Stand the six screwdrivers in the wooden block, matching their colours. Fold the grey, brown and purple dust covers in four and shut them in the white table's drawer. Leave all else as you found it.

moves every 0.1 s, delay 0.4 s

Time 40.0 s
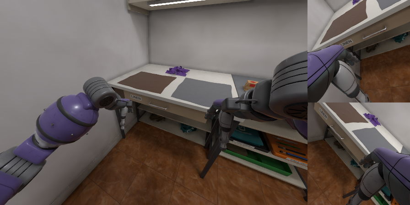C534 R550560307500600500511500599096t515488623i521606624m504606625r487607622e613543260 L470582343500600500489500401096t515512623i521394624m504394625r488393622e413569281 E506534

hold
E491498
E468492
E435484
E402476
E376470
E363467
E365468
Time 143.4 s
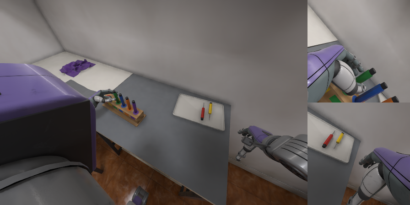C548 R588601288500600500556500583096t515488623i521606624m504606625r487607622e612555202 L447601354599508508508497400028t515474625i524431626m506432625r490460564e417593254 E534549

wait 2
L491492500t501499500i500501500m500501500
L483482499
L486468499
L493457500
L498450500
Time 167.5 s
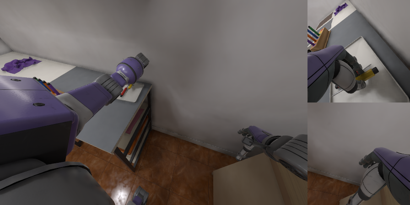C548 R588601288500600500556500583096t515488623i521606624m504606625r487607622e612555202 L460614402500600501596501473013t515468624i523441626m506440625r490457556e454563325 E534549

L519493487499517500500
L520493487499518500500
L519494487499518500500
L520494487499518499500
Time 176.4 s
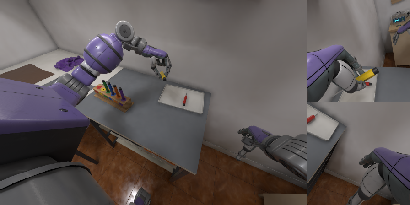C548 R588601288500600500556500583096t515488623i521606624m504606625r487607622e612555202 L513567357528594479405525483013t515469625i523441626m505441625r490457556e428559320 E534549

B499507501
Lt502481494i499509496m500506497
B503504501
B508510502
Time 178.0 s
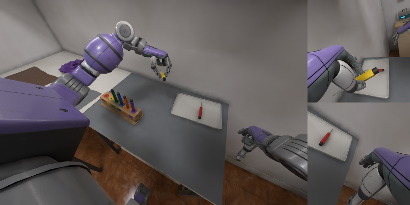C548 R588601288500600500556500583096t515488623i521606624m504606625r487607622e612555202 L513567357528594479405525483012t515469625i524442625m505441625r490457556e428559320 E534549

hold
L493499501498497498500
L485500502495494495500
L477500502492491492500
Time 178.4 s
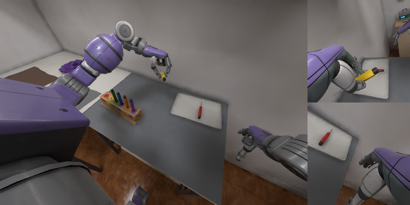C548 R588601288500600500556500583096t515488623i521606624m504606625r487607622e612555202 L513567357528594479405525483012t515469625i524442625m505441625r490457556e428559320 E534549

L474499502491490491500
L472499502491489490500
L472500502491489490500
L472500502490489491500
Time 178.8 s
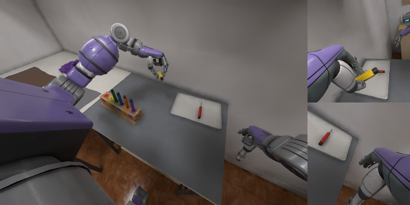C548 R588601288500600500556500583096t515488623i521606624m504606625r487607622e612555202 L508567357536590475408530473012t515469625i524442625m505441625r490457556e421560316 E534549

L472499503490489491500
L473500502490489490500
L473500502491489490500
L472500502491489491500
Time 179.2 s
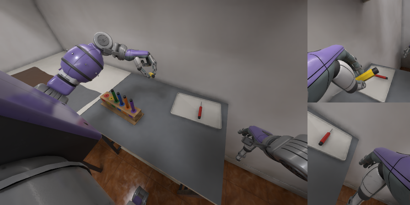C548 R588601288500600500556500583096t515488623i521606624m504606625r487607622e612555202 L496566358553580471419537454012t515469625i524442625m505441625r490457556e410562306 E534549

L472500502490489491500
L473501501490489491500
L474500501491489491500i499508498m500506498
L474500501491490490500
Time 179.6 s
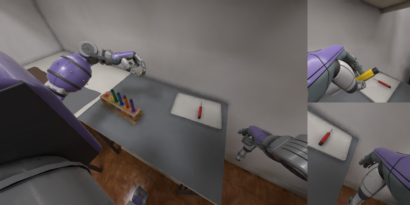C548 R588601288500600500556500583096t515488623i521606624m504606625r487607622e612555202 L484565359570566472435541436012t515469625i524442625m505441625r490457556e406568296 E534549

L473500502490490490500
L473501502490489491500e496507479
L472500501491489491500e496506478
L473500500491489491500
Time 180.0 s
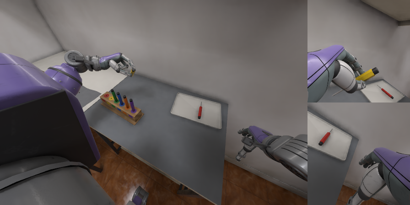C548 R588601288500600500556500583096t515488623i521606624m504606625r487607622e612555202 L473564360583551476453539421012t515468625i524441626m506440625r490457556e404574286 E534549

L473500501490489490500
L474500501490489490500
L474500500491489490500
L474500500491489491500
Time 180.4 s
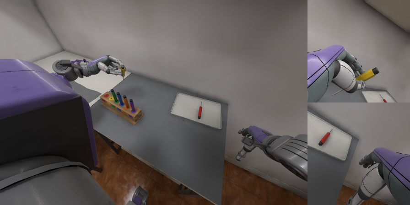C548 R588601288500600500556500583096t515488623i521606624m504606625r487607622e612555202 L461564361592536485473531409012t515468625i524441626m506440625r490457556e403577277 E534549

L474500500491489491500
L475500501491489490500
L475501501490489490500
L475505500491489491500
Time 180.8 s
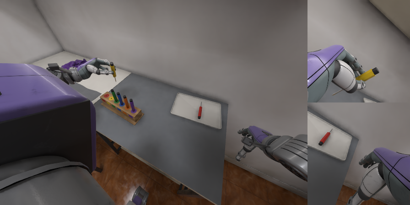C548 R588601288500600500556500583096t515488623i521606624m504606625r487607622e612555202 L449563362598520497493520402012t515468625i524441626m506440625r490457556e403580268 E534549

L476512500492490491500
L485527500495494494500e506508490
L495541500498497498500
L499542501499499500500
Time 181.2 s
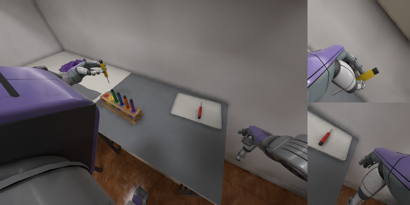C548 R588601288500600500556500583096t515488623i521606624m504606625r487607622e612555202 L438564362599506512512506401012t515468625i524441626m506440625r490457556e403581261 E534549

L501536500
L501527500
L500520500
L500510500
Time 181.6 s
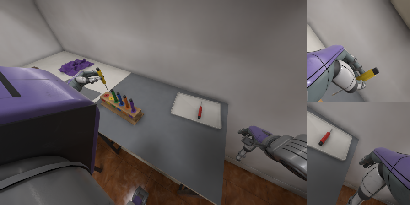C548 R588601288500600500556500583096t515488623i521606624m504606625r487607622e612555202 L434578363598501518518500402012t515468625i524441626m506440625r490457556e407586258 E534549

hold
hold
hold
hold
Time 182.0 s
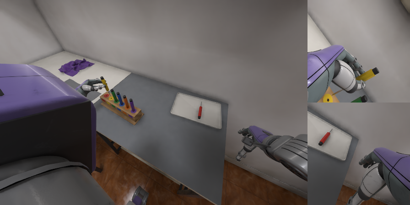C548 R588601288500600500556500583096t515488623i521606624m504606625r487607622e612555202 L434587363598501518518500402012t515468625i524441626m506440625r490457556e411589259 E534549

L500501500499500500500
L500503500498500499500
L500503500498500499500
L500503500
L500503500498500500500
L500503500498500499500t503481494i498509497
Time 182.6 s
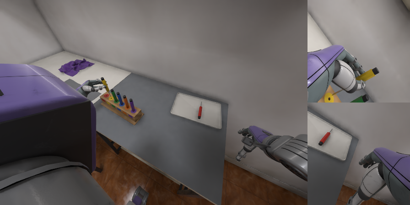C548 R588601288500600500556500583096t515488623i521606624m504606625r487607622e612555202 L434588363598501518518498402012t515468625i524441626m506440625r490457556e411588259 E534549

L500503500498500499500
L500504500
L500504500
L500505500
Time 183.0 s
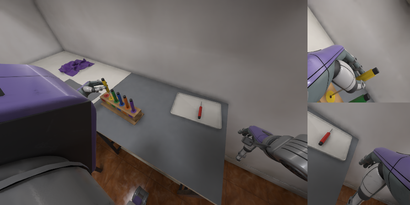C548 R588601288500600500556500583096t515488623i521606624m504606625r487607622e612555202 L434589363598501518518496402012t515468625i524441626m506440625r490457556e411588259 E534549

L500505500
L499505500
L499506500
L500506500
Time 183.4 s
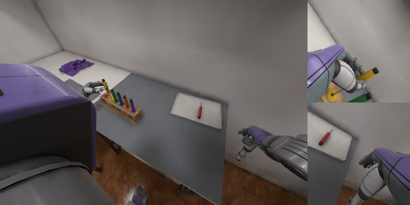C548 R588601288500600500556500583096t515488623i521606624m504606625r487607622e612555202 L434591363598500518518495402012t515468625i524441626m506440625r490457556e411589259 E534549

L501505500
L500505500
L500505500
L500505500
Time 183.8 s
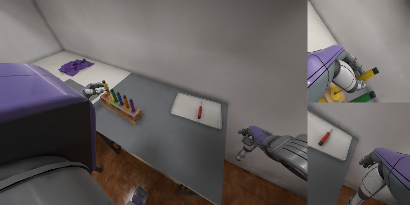C548 R588601288500600500556500583096t515488623i521606624m504606625r487607622e612555202 L434593363598500518518495402012t515468625i524441626m506440625r490457556e412589259 E534549

L500506500
L500506500
L500505500
L500505500
